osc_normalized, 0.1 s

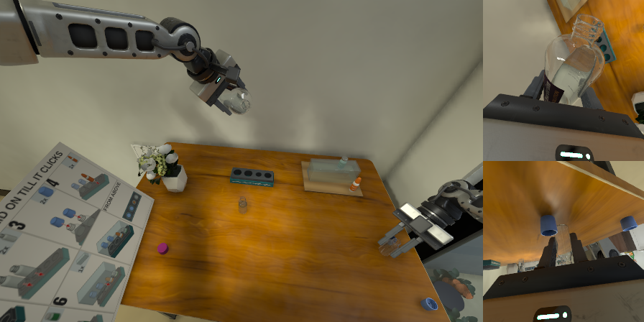R 354 -384 29, -36 61 -71, -86 -50 0, 26. L 609 50 313, 44 -44 -78, -48 62 -62, 60. Base. Camera 121 5 568, 71 4 -70, 6 -100 0

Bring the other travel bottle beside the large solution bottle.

[0.003, 0.009, 0.056, 0.000, 0.000, 0.000, 0.70, -0.008, -0.031, 0.067, -0.019, -0.022, 0.007, 0.09, 0.000, 0.000, 0.000]
